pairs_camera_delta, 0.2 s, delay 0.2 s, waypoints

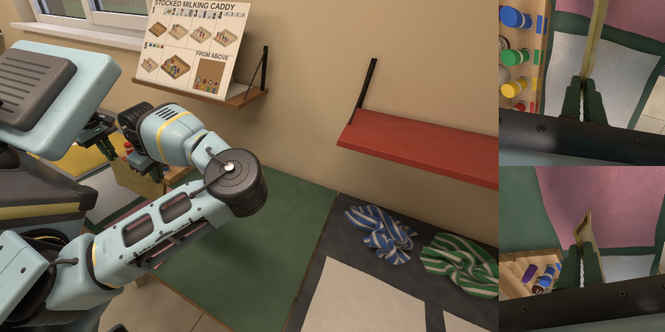R -273 34 703, -8 68 73, -49 61 -62, 6. L -458 -33 783, 17 76 63, -50 61 -61, 6. Base. Camera 607, 5 -82 -57

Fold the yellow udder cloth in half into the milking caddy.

R: position x=+1 y=+0 z=+0 rotation rx=-0.7 ry=-0.2 rz=+0.1 grip=+1 | L: position x=+0 y=+0 z=+0 rotation rx=+0.0 ry=+0.0 rz=+0.0 grip=+1 | base forward=+1 left=+40 turn_left=+0.1
